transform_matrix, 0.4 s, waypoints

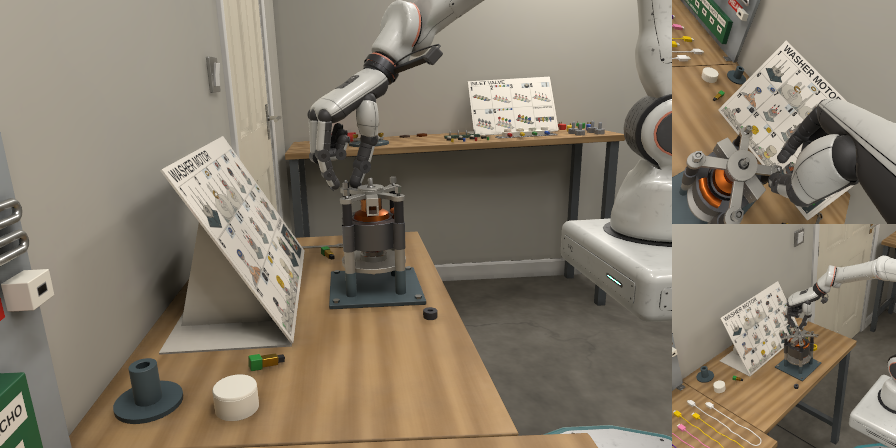R 597 -44 995, 4 4 -100, 92 38 6, 8, tips 21 46 177, 22 87 178, 9 63 103, -14 57 93, -31 57 83. Base. Camera 599 871 1165, 2 -96 -27, -100 0 -6
matrix: -0.383 0.923 0.043 0.597 0.923 0.382 0.040 -0.044 0.020 0.055 -0.998 0.995; gripper: 0.008; thumb: 0.021 0.046 0.177; index: 0.022 0.087 0.178; middle: 0.009 0.063 0.103; ring: -0.014 0.057 0.093; little: -0.031 0.057 0.083
base: 0.000 0.000 0.000

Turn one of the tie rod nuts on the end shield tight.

matrix: -0.804 0.593 0.040 0.597 0.595 0.803 0.038 -0.044 -0.010 0.055 -0.998 0.995; gripper: 0.007; index: 0.022 0.088 0.178; middle: 0.009 0.062 0.104; ring: -0.014 0.057 0.094; little: -0.030 0.056 0.084
